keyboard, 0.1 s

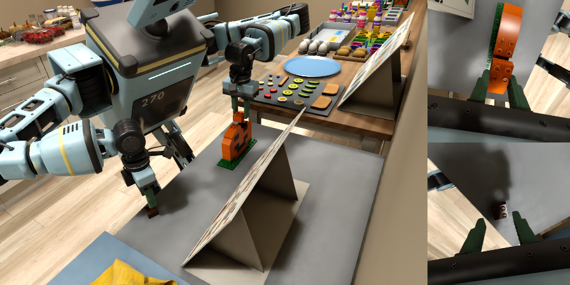R -232 586 576, 1 100 0, 54 0 -84, 48. L 55 504 866, -1 100 1, -85 -1 53, 31. Base. Camera 652, -4 58 81, 100 8 0

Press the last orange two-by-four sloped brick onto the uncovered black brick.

L> x31
